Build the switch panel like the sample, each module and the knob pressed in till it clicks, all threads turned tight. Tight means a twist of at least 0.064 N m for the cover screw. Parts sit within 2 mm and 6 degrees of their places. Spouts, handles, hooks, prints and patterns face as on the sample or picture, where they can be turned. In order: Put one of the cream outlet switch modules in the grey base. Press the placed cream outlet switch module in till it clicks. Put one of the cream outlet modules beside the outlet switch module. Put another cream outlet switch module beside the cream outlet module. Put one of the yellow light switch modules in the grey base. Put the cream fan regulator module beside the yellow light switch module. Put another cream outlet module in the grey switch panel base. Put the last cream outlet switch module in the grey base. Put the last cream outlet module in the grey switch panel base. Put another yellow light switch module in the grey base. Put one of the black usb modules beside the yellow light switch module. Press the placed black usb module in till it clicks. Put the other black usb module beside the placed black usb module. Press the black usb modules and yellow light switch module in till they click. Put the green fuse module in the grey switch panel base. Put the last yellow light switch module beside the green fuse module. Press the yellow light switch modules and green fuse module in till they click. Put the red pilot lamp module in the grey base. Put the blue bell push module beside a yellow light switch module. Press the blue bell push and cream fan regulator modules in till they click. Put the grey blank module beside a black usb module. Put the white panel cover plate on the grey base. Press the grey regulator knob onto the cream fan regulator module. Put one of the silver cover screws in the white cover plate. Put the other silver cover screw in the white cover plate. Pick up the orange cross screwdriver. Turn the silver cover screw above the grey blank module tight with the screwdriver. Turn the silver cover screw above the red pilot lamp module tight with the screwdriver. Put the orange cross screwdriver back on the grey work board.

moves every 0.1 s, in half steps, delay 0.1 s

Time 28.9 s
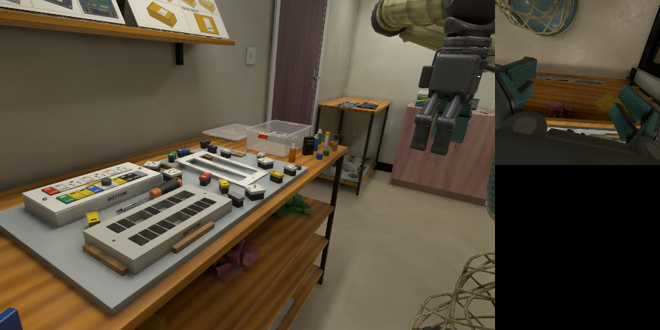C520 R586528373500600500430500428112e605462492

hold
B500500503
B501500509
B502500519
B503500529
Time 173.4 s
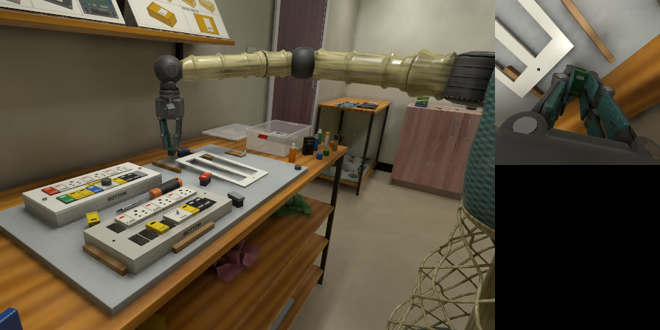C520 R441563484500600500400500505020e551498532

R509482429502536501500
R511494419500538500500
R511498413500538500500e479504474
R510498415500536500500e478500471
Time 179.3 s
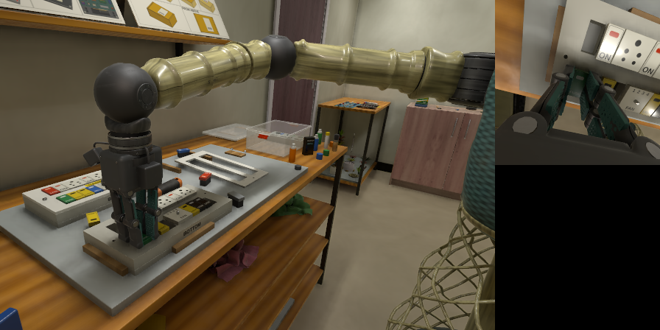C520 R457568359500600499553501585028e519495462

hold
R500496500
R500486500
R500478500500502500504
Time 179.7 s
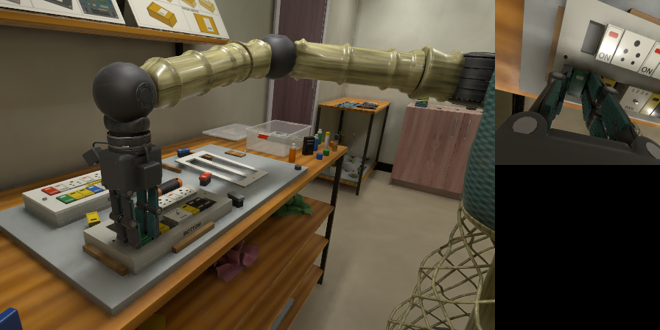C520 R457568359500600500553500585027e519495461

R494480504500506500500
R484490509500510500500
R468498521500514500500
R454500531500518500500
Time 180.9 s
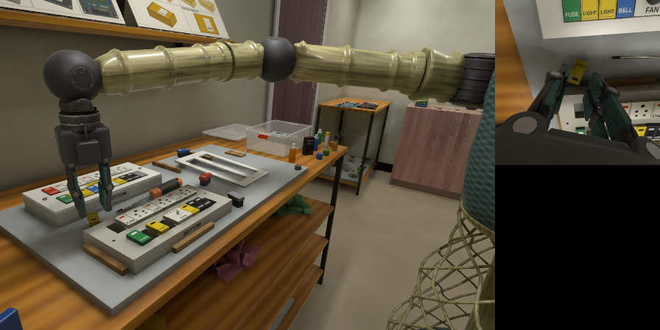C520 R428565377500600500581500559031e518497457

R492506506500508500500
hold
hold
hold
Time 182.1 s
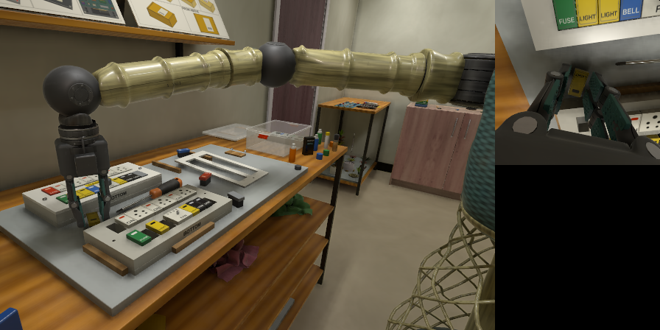C520 R427571378500600500583500555031e518500456

R503500499500500500479
hold
hold
R500498500
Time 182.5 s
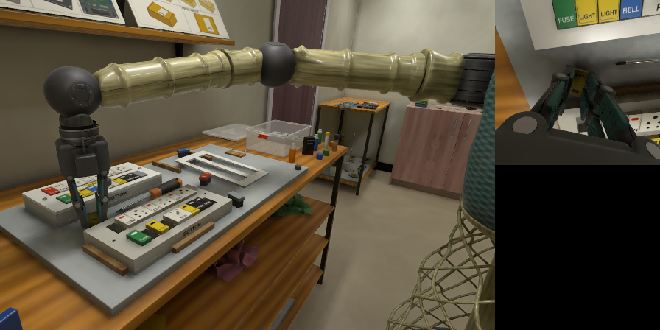C520 R427571377500600500583500555020e518500456

hold
hold
hold
R501488498
R501478498500494500500
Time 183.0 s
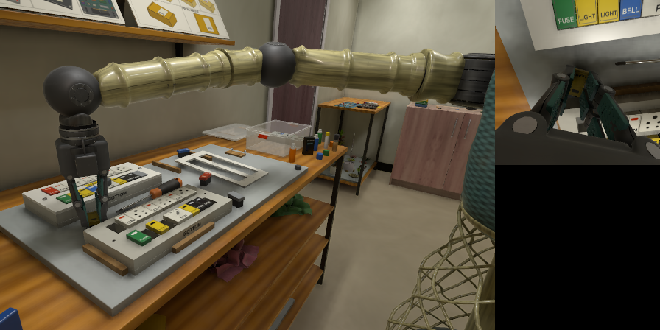C520 R427571378500600500583500555019e518500456

R500482500500468500500
R500494500500436500500
R500500500500414500500
R500500500500404500500
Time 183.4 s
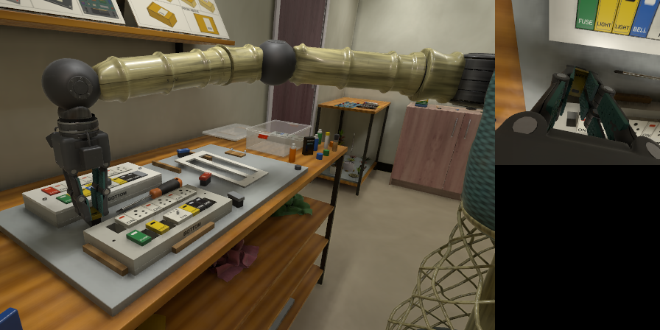C520 R427568377500600500561500580019e518499456

R502498501500398500500
R503498499500396500500
R501500498500396500500
R501500498498398499500
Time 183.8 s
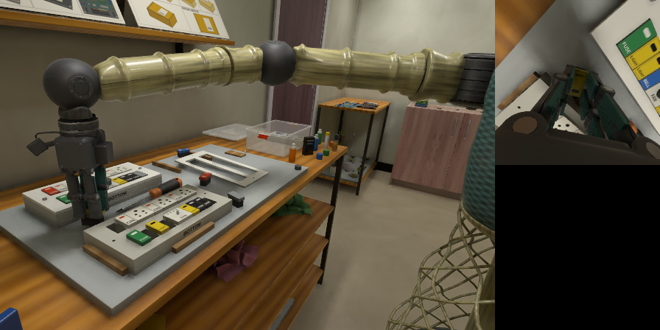C520 R427568378500600500488500599019e518499456

R500498500499398497500
R500498500501396498500e501512498
R501500498500396500500
R502502501500398500500
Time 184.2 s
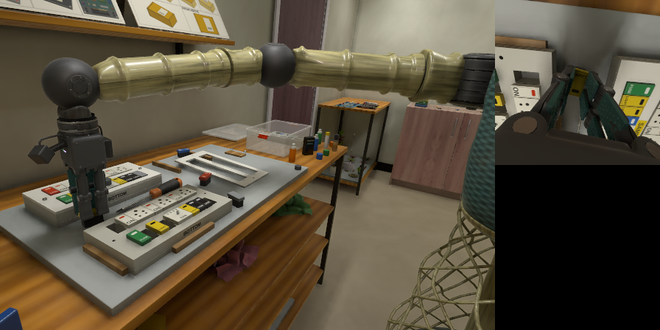C520 R427568377500600500421500561019e518501456

R500498500500398500500
R501498498500396500500
R501500498500402500500
R500500500498410499500
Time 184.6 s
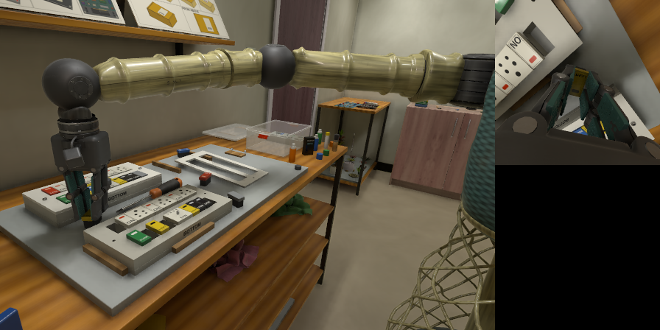C520 R427568377500600500401500489019e518501456

R504488499499430497500
R513466494500460500500
R525454488500478500500
R543460481500478500500
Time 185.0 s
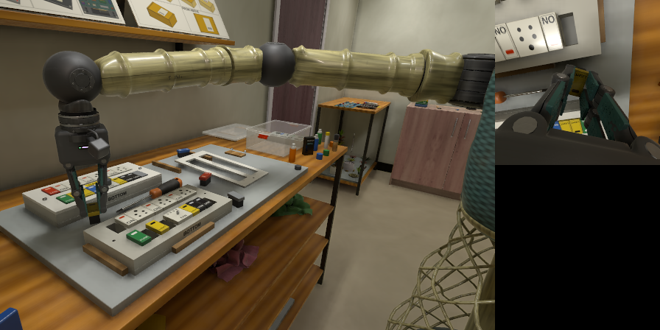C520 R429563377500600500415499448019e518500457

R557476475501476498500
R570490469501476498500
R580498464501474498500e504500527
R582498463501474498500
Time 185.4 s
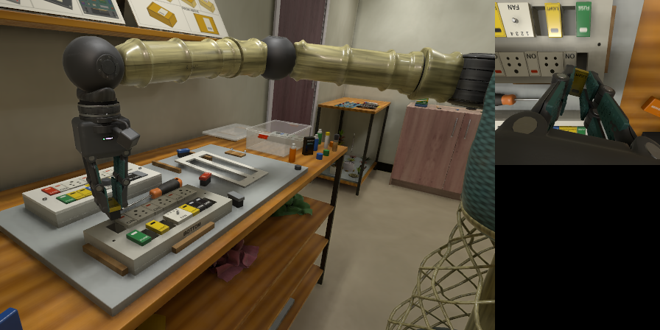C520 R442559371499600500426500433019e519496463

R575500466499474497500
R560502472498474499500
R545504479500478500500
R530508487501484498500
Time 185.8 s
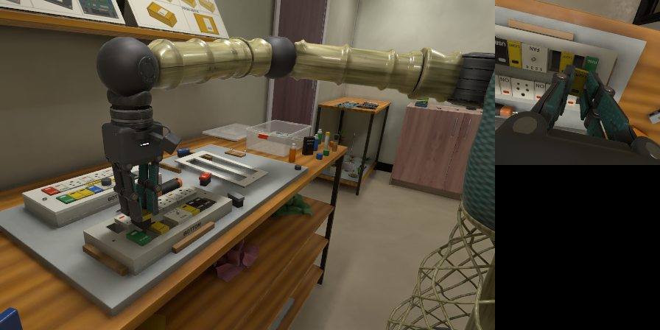C520 R457559364499600500441499420019e520495468

R516508491501488498500
R506504496
hold
hold
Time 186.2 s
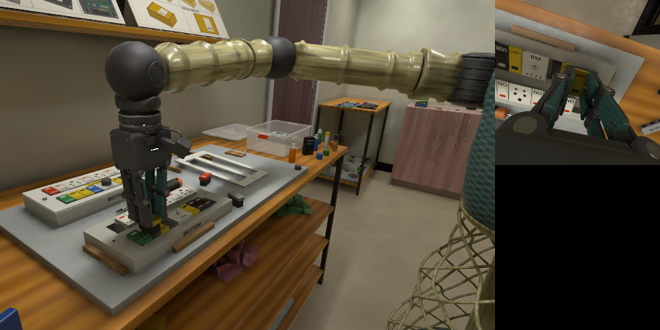C520 R460560363500600500446500416019e520496468

R499504502
R499510502
R499512502
R500512500
R500516500
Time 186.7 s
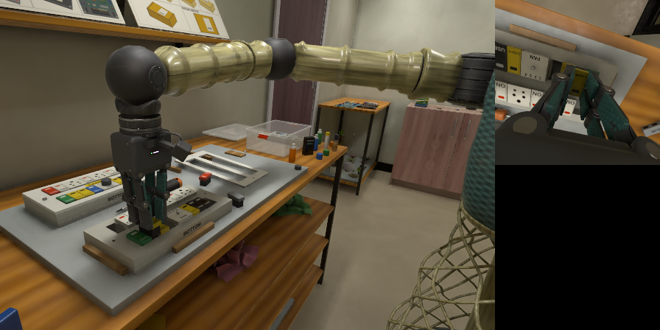C520 R460562363500600500446500416019e520497468

R501518498
R501518498
R501518498500498500500
hold
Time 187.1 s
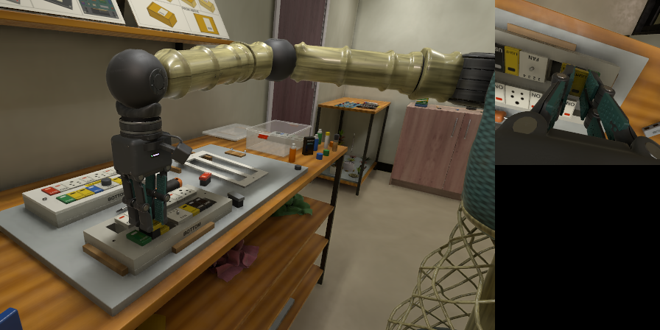C520 R460563363500600500446500416019e520497468

R501518498502500501500
hold
R501508498
R501500498
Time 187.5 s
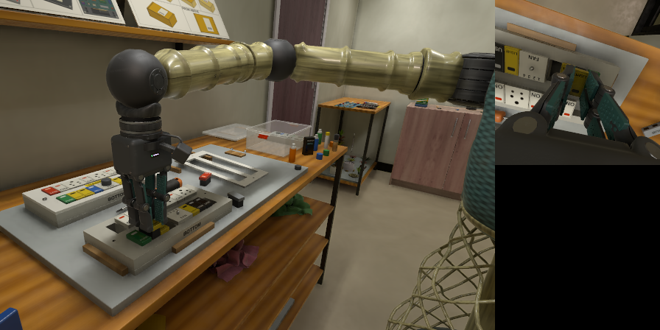C520 R460563363500600499447500415019e520497468

hold
R501502498
R500510500
R500518500
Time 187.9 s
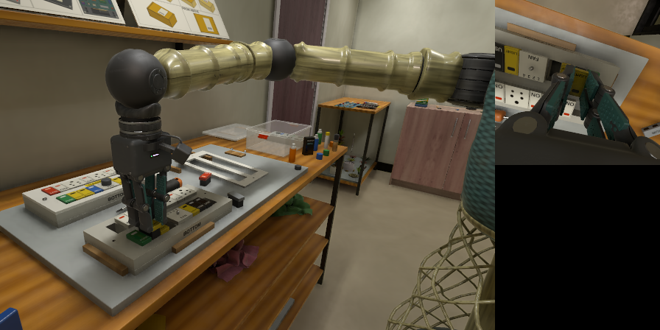C520 R460563363500600500447500415019e520497468

hold
hold
R500508500
R500500500
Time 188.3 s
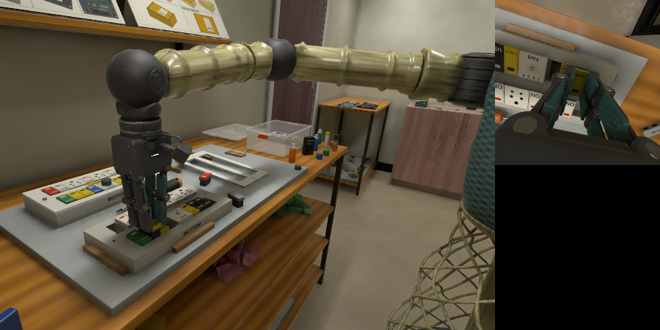C520 R460563363500600499447499415019e520497468

hold
R500502500
R500510500
R500518500
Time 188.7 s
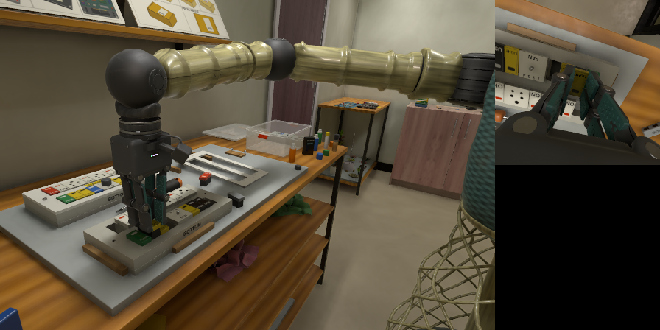C520 R460563363500600500447500415019e520497468

hold
hold
R501508498e499512497
R501500498e499508497
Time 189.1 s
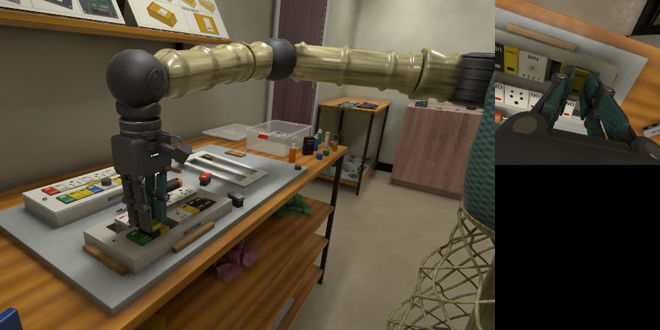C520 R460563363500600499447499415019e520497468

Re501496498
R501502498
R503510499
R503516499
